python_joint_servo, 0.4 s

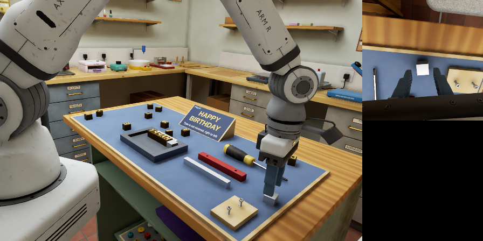R joints 66 34 107 0 38 43, 266 -474 53, 0 -1 -100, -94 33 0, 40. Torso joints 542. Base. Camera -251 -420 360, 90 28 -33, 32 -95 5
arm.servo_j([1.159, 0.595, 1.874, -0.007, 0.667, 0.751])
arm.gripper.move(0.040)
torso.move(0.542)
base.move(0.000, 0.000, 0.000)

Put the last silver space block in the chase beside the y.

arm.servo_j([1.159, 0.630, 1.881, -0.007, 0.624, 0.759])
